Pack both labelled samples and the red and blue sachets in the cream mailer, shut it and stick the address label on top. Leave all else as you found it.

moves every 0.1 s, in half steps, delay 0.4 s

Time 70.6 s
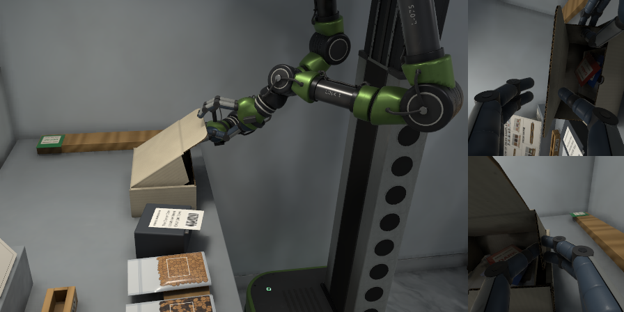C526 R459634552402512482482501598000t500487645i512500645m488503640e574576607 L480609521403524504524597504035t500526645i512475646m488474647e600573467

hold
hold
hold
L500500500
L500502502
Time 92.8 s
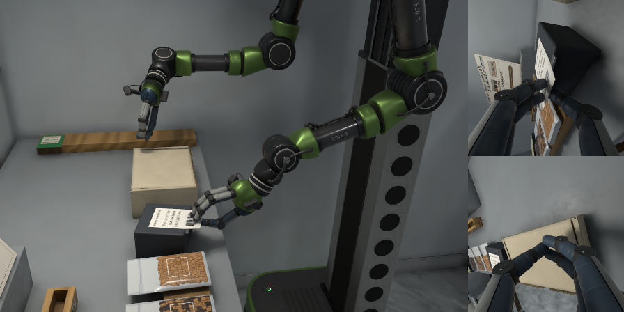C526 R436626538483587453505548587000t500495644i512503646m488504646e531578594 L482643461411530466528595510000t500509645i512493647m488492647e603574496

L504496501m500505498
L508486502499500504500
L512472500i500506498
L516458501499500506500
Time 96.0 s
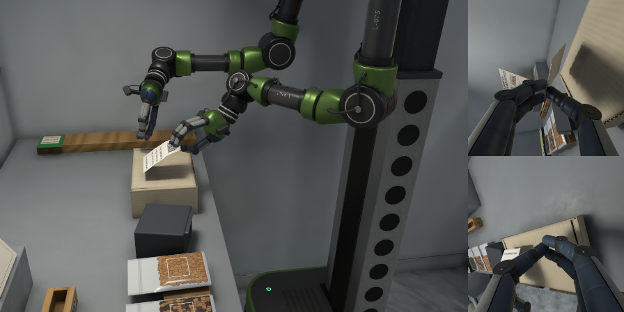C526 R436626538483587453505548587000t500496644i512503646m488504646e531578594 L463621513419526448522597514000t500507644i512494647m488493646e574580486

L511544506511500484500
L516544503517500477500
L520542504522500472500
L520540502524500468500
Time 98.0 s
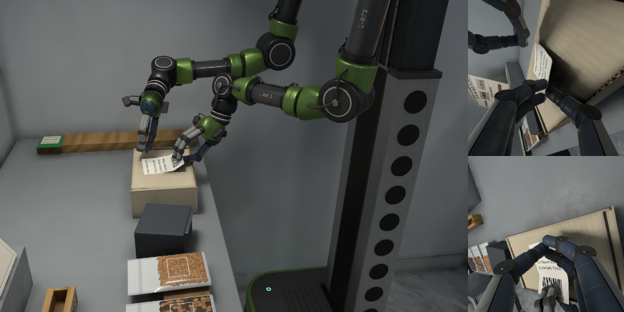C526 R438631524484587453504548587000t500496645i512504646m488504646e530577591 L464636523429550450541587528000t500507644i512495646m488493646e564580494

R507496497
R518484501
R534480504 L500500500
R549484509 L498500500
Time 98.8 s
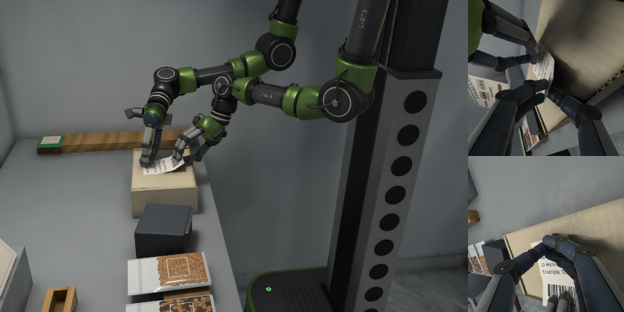C526 R442636519484587453503548587000t500496645i512504646m488504646e530577589 L464636523429550450541587528000t500508645i512496646m488493646e564580494

R506540501
R506534501t500501499 Li500503498
Ri500499500
Rt500502499m500505503
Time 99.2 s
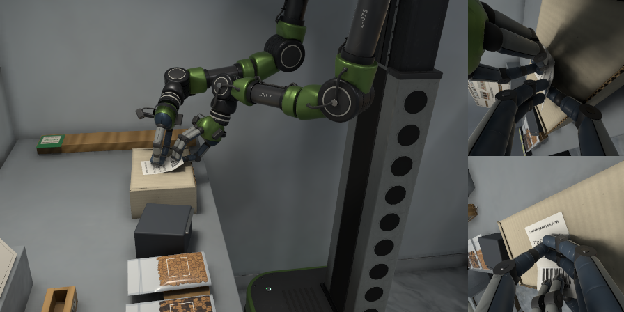C526 R448637520484587453503549587000t500496645i512504646m488503646e537579592 L463636523429549450540587528000t500508645i512496646m488493646e563579494

hold
R505522495m500507504
Rt500502499i500503502
Rt500506497i500500501m500505502 Li500502500m500507497
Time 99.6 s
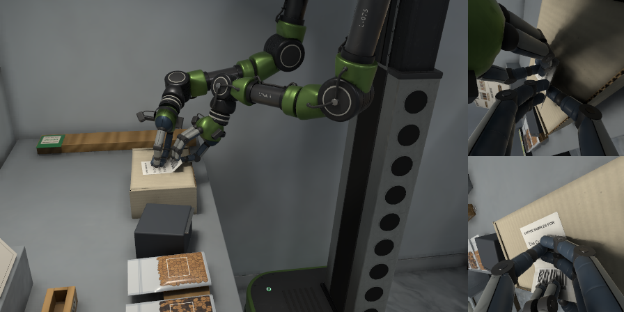C526 R448639521483586452503549587000t500493645i512500644m488498642e536578592 L463636523429550450541587528000t500509645i512497645m488492646e563579494

Rt500515492i500494497m500498499 Lt500495498i500501500m500506498
Rt500523487i500488493m500493496 L498498498500500502500t500498499m500502499
Rt500519490i500489495m500495498 L499494496500500500500t500501500i500499500m500499500
Rt500515494i500493497m500498500 L497492493502500498500t500502500i500498500m500498500
Rt500510497i500496499m500500502 L498490491503498496500t500504500i500496500m500497500
Rt500506499i500499500m500503503 L500490492505498495500t500504500i500495500m500496500
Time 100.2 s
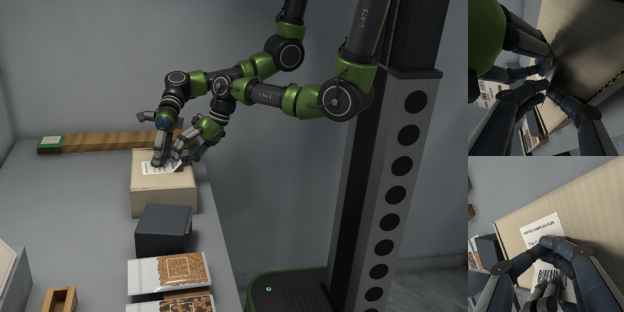C526 R448639521483586452503549587000t500493644i512499644m488497642e536579592 L463636523429550451541587528000t500508645i512496646m488492646e563579494

R504522499t500505499i500500501m500505503 L504490491505500493500t500511499i500487500m500489500
R502522498t500505499 L508492491508500489500t500511499i500487500m500491500
R498522498 L513496494509500485500t500510499i500490501
R496522497 L517498497509500483500t500505499
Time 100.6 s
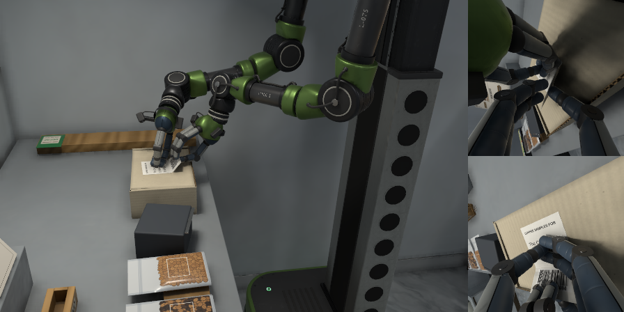C526 R448639521484586452503549587000t500495644i512499644m488497642e536579592 L462635522429551451542586529003t500512646i512494646m488490646e563579494

R493522497 L521500498512500482500i500498501
R491522496 L526500501512500482500t500498499
R491522496 L530500502512500480500t500497499i500499500
R493522497 L536498503509500483500t500497499
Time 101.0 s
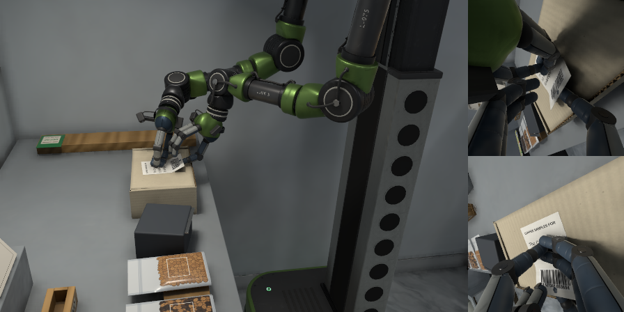C526 R448639521484586452503550587000t500494645i512499645m488497642e536579592 L462634522431556453545583532026t500525646i512483646m488481646e563579494

L540496506507500485500t500497498
L543494508t500497498
L543492508503500493500
R504522501 L539494508t500498499
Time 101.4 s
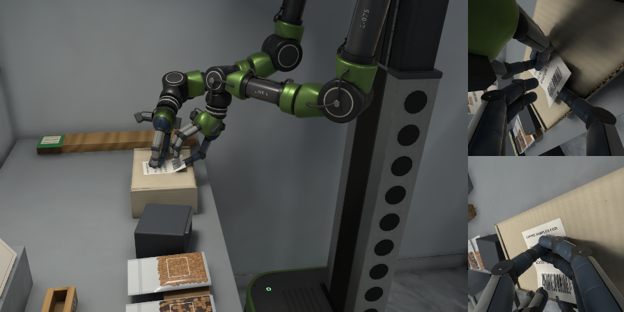C526 R447639520484586451503550587000t500493645i512498645m488498642e535578591 L465635521437565457553576537027t500524646i512481647m488480646e563579493

R508520502 L531494506t500498499
hold
Lt500500501
L502500500
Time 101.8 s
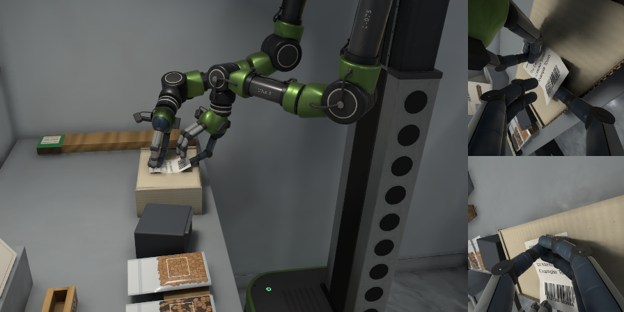C526 R447639520484586451503550587000t500493645i512498645m488498642e534578591 L469634522440568458556573539025t500522645i512480647m488480646e565580492

hold
hold
hold
R508518502 L512490470502506498500
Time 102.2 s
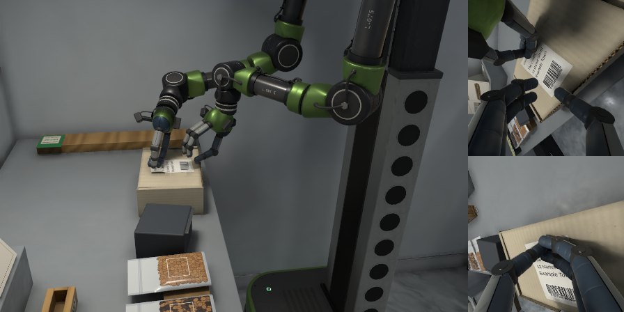C526 R447639520483586452503550587000t500493645i512498645m488498642e535578591 L473634523441569459557572539023t500521644i512480647m488480646e567580491

R508518502502502498500 L518482440503514496500
R508516502 L515482423503532494500
R508514502504504499500 L504486427501548494500
R508512502504504499500 L491492441501564496500
L480496453501572496500
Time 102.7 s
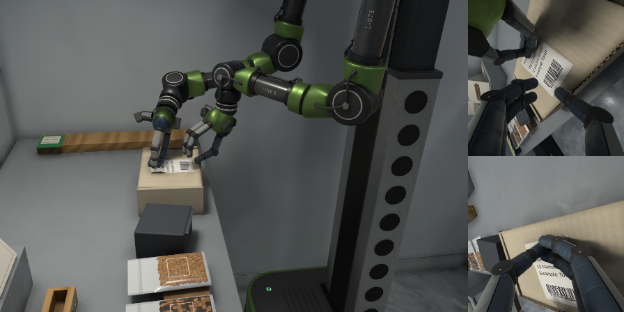C526 R447639520483586451503550587000t500493645i512498645m488498642e535578591 L473633521441570460558572539024t500521646i512480647m488480646e568580490

R506510501502504498500 L475500459501578496500
R506508501 L471500462499580496500
Rt500508497i500500499m500503502 L472504464499576496500
R506506501502504500500 L473510468499570496500
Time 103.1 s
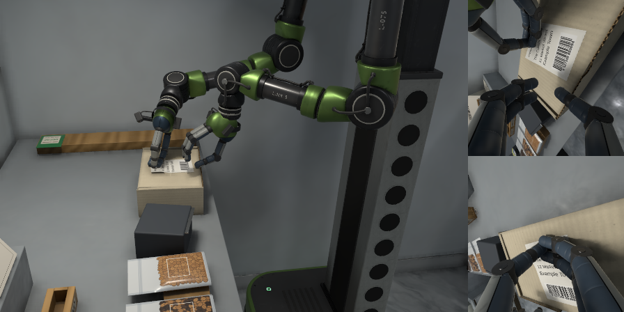C526 R447639520482586452505549587000t500493645i512499645m488498643e536578591 L474631512436572473566570527024t500521646i512480647m488480646e576580486

R506504503t500509496i500499499m500502501 L480522476500552498500
R507504503500504500500t500510496i500497499m500500501 L487534483500532498500
R516502503t500510495i500496498 L494536491500516500500
R528502505t500510495m500499500 L497530495
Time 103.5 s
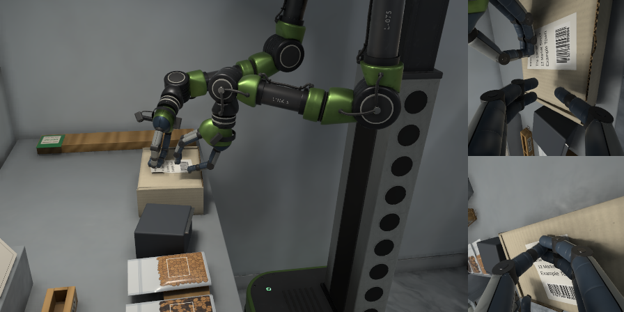C526 R447639520482586453506549587000t500494645i512500645m488499643e536579591 L469632506432574504573568495024t500521646i512480647m488480646e578580487

R542504506t500509496i500496498 L500520498
R551504508t500510495i500495497 Lt500504501
R556504507t500511495i500494497m500497499 Lt500506502
R558504507t500512494i500493497 Lt500508503
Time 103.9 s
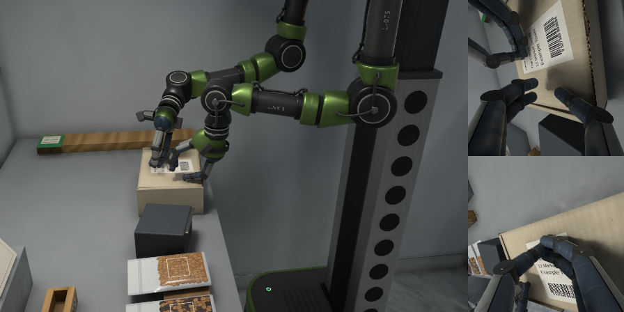C526 R448639520481586453508549587000t500495645i512500645m488499644e538579592 L466636503435574517572567482022t500519645i512480647m488480646e576580488

R558504507m500496498 Lt500510503
R558502507 Lt500511504
R550502505 Lt500513504
R534502504t500513493i500492496 Lt500514504
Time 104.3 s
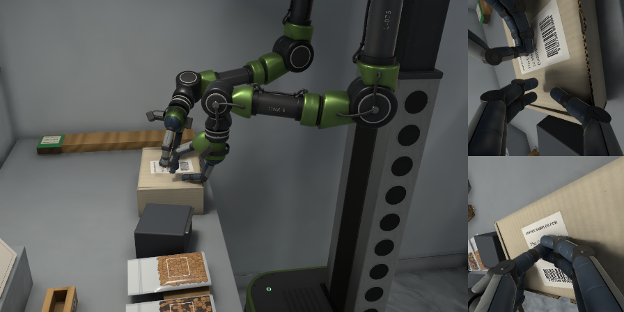C526 R455639521481586453508549587000t500496645i512501645m488499644e544580594 L467637503435574517572567481018t500515643i512480647m488480646e576580488

R500500500m500495498 Lt500515504
R466500496t500514492i500491495 Lt500516504
R440498493t500515492i500490495m500494497 Lt500516505
R427498490t500515491i500489494m500493496 Lt500517505
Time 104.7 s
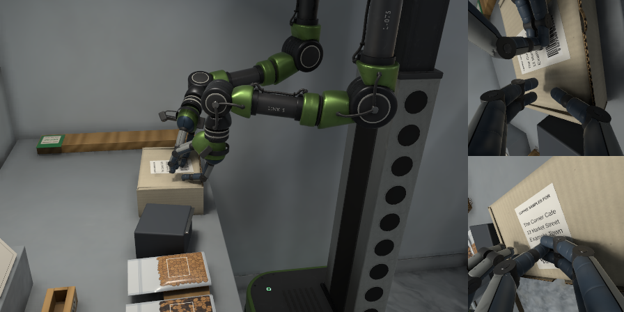C526 R462639522481586453508549587000t500496645i512501645m488499644e551580597 L467637503435574517572567481018t500515643i512480647m488480646e576580488

R423498489t500517490m500492496 Lt500518505
R423498489t500517490i500488494m500491496 Lt500518504
R425496490t500519489i500486493m500489495 Lt500519504
R430490493 Lt500520504
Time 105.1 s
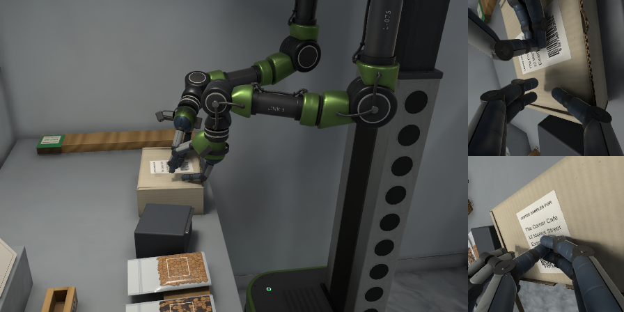C526 R460639522481586453508549587000t500497644i512500645m488500644e549580596 L466637503435574517572567481019t500517644i512480647m488480646e575580488

R447468498t500517490i500488493m500491495
R469448502t500514492i500490495m500493497 Lt500521504
R487450504 Lt500522504
R497466504502502500500t500515491i500489494m500492496
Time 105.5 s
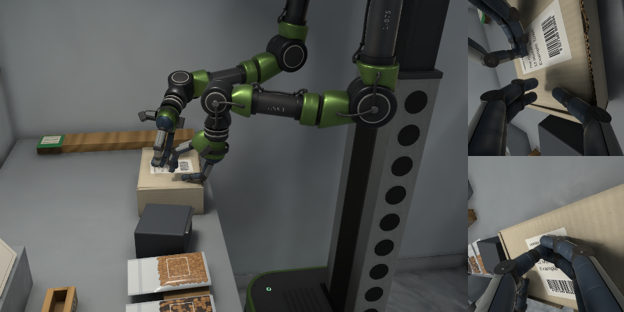C526 R449639520481586453508549587000t500498644i512500645m488499643e538579592 L466636503435574517571567481020t500517645i512480647m488480646e575580488

Rt500514492i500490495m500492496 Lt500523504
R500494500 Lt500523504
Lt500524504
Rt500510494i500493496m500496498
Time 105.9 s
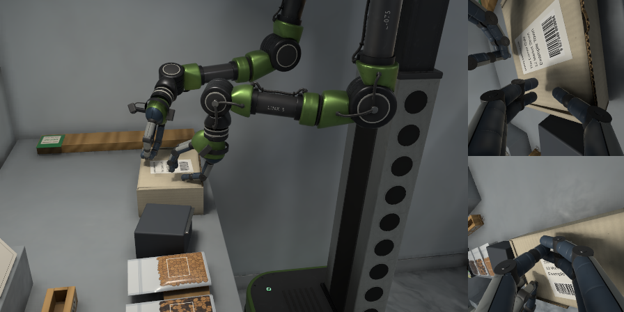C526 R442632520481586453508549587000t500498644i512500645m488500644e534578591 L466636503435574517571567481021t500518645i512480647m488480646e576580488

Rt500505497i500498498m500501500 Lt500525504
Rt500500499i500502501m500504502
Rt500499500i500502501m500505502 Lt500525504
R498502498 Lt500526504
L504516499
Ri500501500 Lt500527504
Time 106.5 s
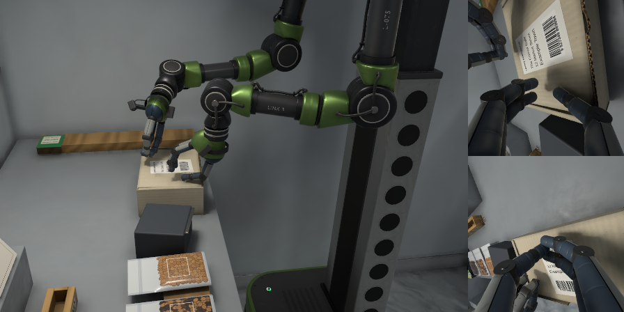C526 R442631521481587454509548587000t500496644i512502645m488501644e534578591 L466636503435574517571567481022t500519645i512480647m488480646e575580488

R500500500
Rt500500499
Rm500503501 Lt500527503
hold
R512488512496506501500t500497500i500504501m500505501 L504502499t500528503
R530466536491516506500t500485502i500516502m500515502 L506478499
R547444562486526510500t500475502i500529502m500521502 L512452492
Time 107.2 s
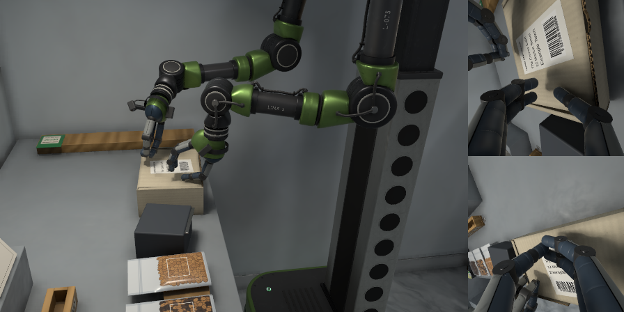C526 R442631521481587454509548587000t500495644i512502645m488503645e534578591 L466636503435574517571568481022t500520645i512480647m488480646e575580488

R561428577481532513500t500472501i500524501m500527501 L526430481500498502500
R568420582479534514500t500481500i500520500m500519500 L539416465503496507500t500514501
R569418585479536514500 L552408451504494513500t500491499
R569420585479536514500t500497500 L558412444503494515500t500479498
R567422584479536514500i500502500 L556420441503496515500t500478497
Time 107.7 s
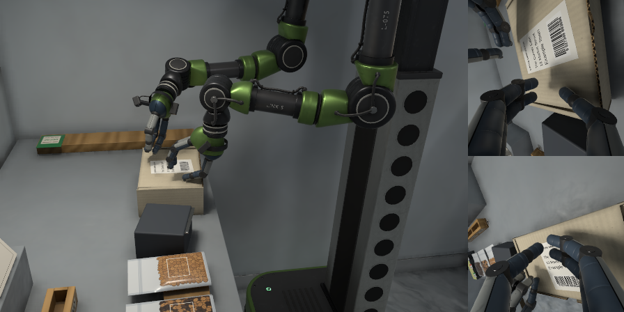C526 R443629523478585453512550586006t500488645i512510647m488511646e541579594 L465634503435574517571567481031t500528647i512480647m488480646e576580488

R556434572483530513500 L546438452502496513500t500485498
R538456548488520508500t500501500 L528460469
Ri500499500m500499500 Lt500497499
R506492509
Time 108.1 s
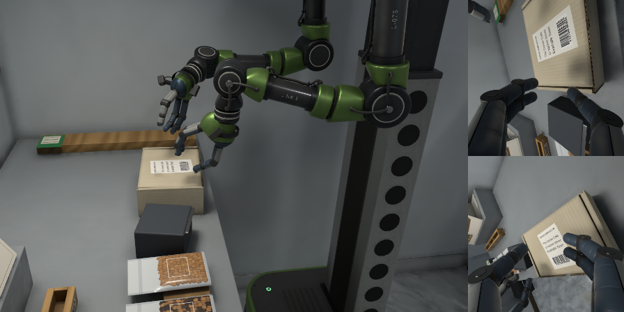C526 R454616537461577449524561575052t500465645i512534647m488534647e563579600 L473620497431571517569571484039t500536648i512480647m488480646e584579488

hold
hold
L502500500
hold
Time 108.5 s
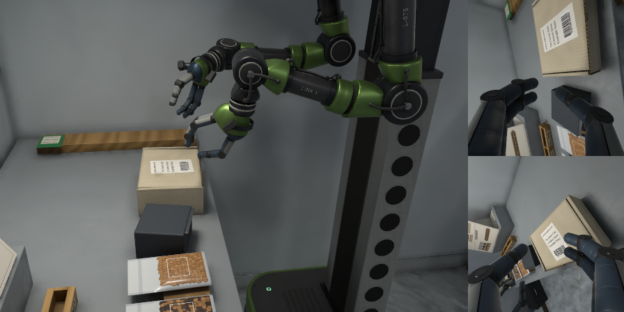C526 R461607546451571449529568567052t500465645i512534647m488534647e578576602 L478612491428567516565574485025t500522646i512480647m488480646e591578490

hold
R504500501 L504500501
hold
hold
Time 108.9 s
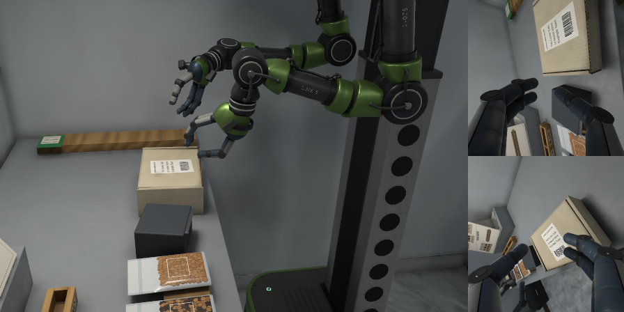C526 R461607546451571449530568567051t500465645i512533647m488533647e578576602 L478612490427567516565574485024t500521645i512480647m488480646e591578490

hold
hold
hold
hold
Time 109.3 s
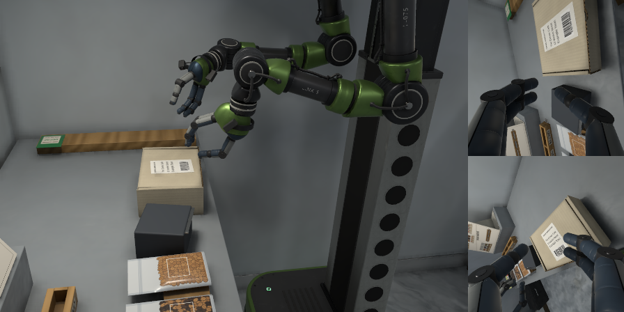C526 R461607546451571449530568567051t500465645i512533647m488533647e578576602 L478612490427567516565574485024t500521645i512480647m488480646e592578490

hold
hold
R502498500
hold
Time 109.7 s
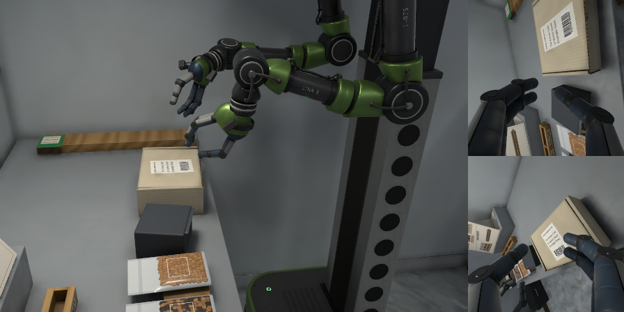C526 R461607546451571449530568567051t500465645i512533647m488533647e579576602 L478612490427567516565574485024t500521645i512480647m488480646e592577490

hold
hold
hold
hold
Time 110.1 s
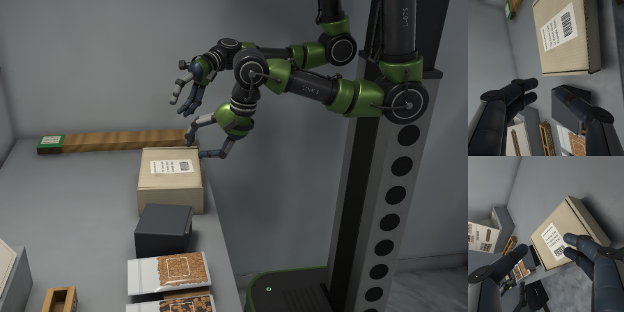C526 R461607546451571449530568567051t500465645i512533647m488533647e579576602 L478612490427567516565574485024t500521645i512480647m488480646e592577490

done
